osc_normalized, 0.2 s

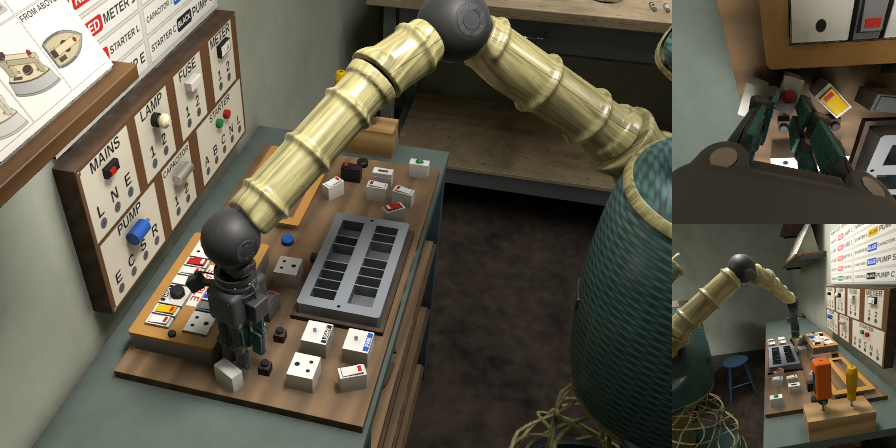R 718 267 64, 0 1 -100, -32 -95 0, 26. Camera 329 1011 965, 23 -75 -62, -96 -29 -1

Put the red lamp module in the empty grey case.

[0.000, 0.000, 0.000, 0.000, 0.000, 0.000, 0.82]
